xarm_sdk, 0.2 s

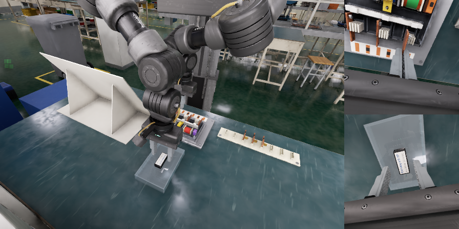R 515 -22 65, 0 0 -100, -15 -99 0, 46. L 241 -30 68, 0 0 -100, -20 -98 0, 2. Base. Camera 837 92 502, -75 -20 -62, -29 96 3
right.set_servo_cartesian([515.2, -22.3, 64.6, 179.8, -0.2, -8.7])
right.set_gripper_position(359)
left.set_servo_cartesian([241.0, -30.5, 67.6, -179.9, 0.0, -11.6])
left.set_gripper_position(14)
base.move(0.0, 0.0, 0.0)

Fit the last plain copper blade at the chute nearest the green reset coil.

right.set_servo_cartesian([515.1, -22.1, 64.5, 179.8, -0.2, -8.7])
left.set_servo_cartesian([242.1, -29.9, 61.5, -179.9, -0.1, -11.6])
left.set_gripper_position(0)
base.move(0.1, 0.0, 0.0)
